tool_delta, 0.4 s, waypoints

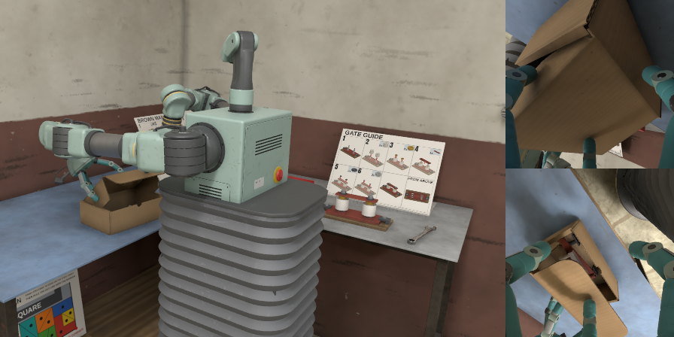R -262 406 1473, -14 98 11, -12 9 -99, 100, tips 0 -58 147, 50 29 147, -51 29 147. L -453 479 1461, 69 72 -4, -54 55 63, 130, tips 0 73 146, 63 -36 147, -63 -37 147. Base. Camera 590, 1 25 97, 100 -6 0

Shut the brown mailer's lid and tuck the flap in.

R502500534500501499501t500500500i501501500m500500500 L501500500500501500495i498501500m505503501 B500500500
